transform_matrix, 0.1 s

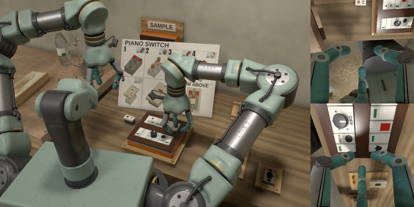R 407 -140 93, 0 -2 -100, 74 -67 2, 35, tips 0 -26 146, 24 14 147, -19 10 146. L 379 99 260, 0 1 -100, 26 -97 -1, 56, tips 0 36 147, 31 -18 147, -31 -18 147. Base. Camera -273 -247 707, 78 21 -59, 23 -97 -4
right matrix: 0.674 0.739 0.003 0.407 0.739 -0.674 -0.020 -0.140 -0.013 0.016 -1.000 0.093; gripper: 0.035; thumb: 0.000 -0.026 0.146; index: 0.024 0.014 0.147; middle: -0.019 0.010 0.146
left matrix: 0.965 0.262 -0.004 0.379 0.262 -0.965 0.007 0.099 -0.002 -0.008 -1.000 0.260; gripper: 0.056; thumb: 0.000 0.036 0.147; index: 0.031 -0.018 0.147; middle: -0.031 -0.018 0.147
base: 0.000 0.000 0.000

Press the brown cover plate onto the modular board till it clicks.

right matrix: 0.673 0.740 -0.002 0.408 0.740 -0.673 -0.002 -0.134 -0.003 0.000 -1.000 0.097; gripper: 0.026; thumb: 0.000 -0.021 0.146; index: 0.020 0.011 0.147; middle: -0.015 0.009 0.146
left matrix: 0.965 0.262 -0.003 0.379 0.262 -0.965 0.007 0.098 -0.001 -0.008 -1.000 0.260; thumb: 0.000 0.035 0.147
